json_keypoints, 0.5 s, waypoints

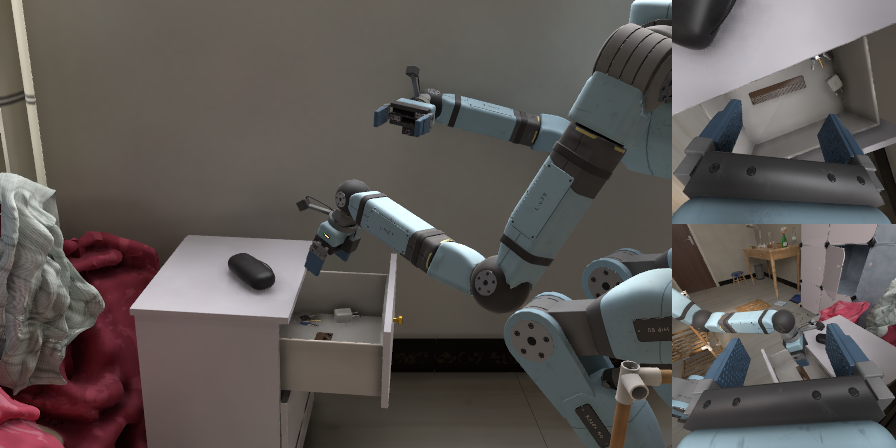R 634 166 513, -23 97 -7, 97 23 9, 94. L 638 390 238, 38 6 -92, 12 -99 -2, 94. Camera -443 1476 916, 65 -67 -36, -72 -70 1
{"right": {"points": [661.7, 49.3, 521.2, 579.1, 152.5, 508.1, 689.5, 179.2, 517.8]}, "left": {"points": [592.2, 383.2, 349.2, 644.5, 333.9, 237.5, 630.7, 447.0, 239.2]}}

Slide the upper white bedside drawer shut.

{"left": {"points": [454.2, 242.8, 298.8, 528.1, 223.3, 190.2, 466.6, 319.3, 190.8]}}
